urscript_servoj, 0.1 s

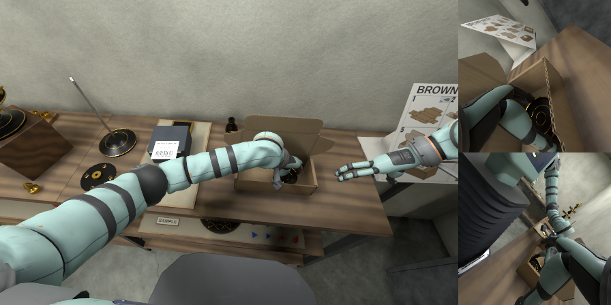R joints 32 86 -39 108 151 -77 -58, 362 -297 141, -2 14 -99, -8 99 14, 81, tips 13 -31 89, 18 110 90, 3 111 91. L joints 54 7 -59 79 58 -68 30, 436 -141 15, 1 0 -100, -49 87 0, 73, tips 12 5 104, 18 -81 105, 3 -81 105. Torso joints 306. Base. Head 6 50. Camera 102 6 577, 59 7 -81, 10 -99 -1
servoj([0.5600, 1.4928, -0.6798, 1.8824, 2.6366, -1.3368, -1.0129]) # right
rq_move(0) # right
set_thumb([0.013, -0.031, 0.089]) # right
set_index([0.018, 0.110, 0.090]) # right
set_middle([0.003, 0.111, 0.091]) # right
servoj([0.9340, 0.1241, -1.0305, 1.3726, 1.0121, -1.1955, 0.5159]) # left
rq_move(23) # left
set_thumb([0.012, 0.005, 0.104]) # left
set_index([0.018, -0.081, 0.105]) # left
set_middle([0.003, -0.081, 0.105]) # left
set_torso([0.306])
set_base([0.000, 0.000, 0.0000])
set_head([0.1046, 0.8724])

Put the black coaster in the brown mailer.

servoj([0.5605, 1.4919, -0.6802, 1.8809, 2.6370, -1.3378, -1.0129]) # right
servoj([0.9348, 0.1235, -1.0308, 1.3705, 1.0136, -1.1961, 0.5155]) # left
rq_move(64) # left
set_thumb([0.012, 0.004, 0.104]) # left
set_index([0.018, -0.080, 0.105]) # left
